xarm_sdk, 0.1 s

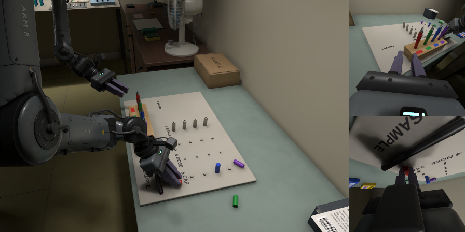R 279 -251 814, 54 -24 -81, 41 91 0, 13. L 152 174 878, 77 -55 -34, -58 -81 0, 25. Base. Camera 176 -724 1409, 17 78 -60, 98 -20 0
right.set_servo_cartesian([279.3, -250.6, 813.6, 179.9, 36.0, 155.6])
right.set_gripper_position(122)
left.set_servo_cartesian([152.3, 174.4, 878.3, -179.7, -70.2, -35.8])
left.set_gripper_position(224)
base.move(0.0, 0.0, 0.0)

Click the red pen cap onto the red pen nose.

right.set_servo_cartesian([278.5, -249.6, 835.6, 178.1, 35.6, 154.0])
right.set_gripper_position(0)
left.set_servo_cartesian([152.4, 174.2, 878.3, -179.7, -70.2, -35.8])
base.move(0.1, -0.1, 0.0)
